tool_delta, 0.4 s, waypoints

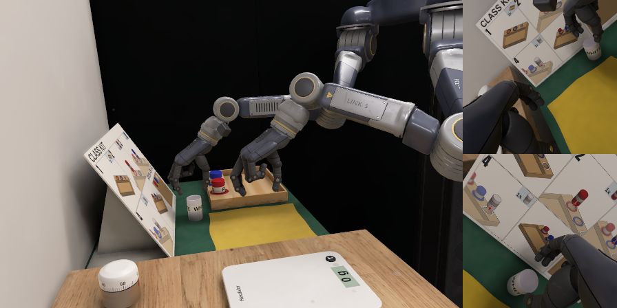R -132 329 955, 0 100 0, -98 0 -22, 52, tips 15 13 124, 23 80 125, 6 80 125, -10 41 66, -21 39 60. L 43 278 780, 0 100 0, 100 0 6, 60, tips 15 -10 125, 24 -84 125, 6 -84 125, -10 -40 66, -21 -39 59. Base. Camera 422, -2 24 97, 100 7 0

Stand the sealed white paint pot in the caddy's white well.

R500500533500500500485t500508500i500491500m500491500l500500499 L500500500500500500501t500500500i500500500m500500500r500500500l500500500 B500500500
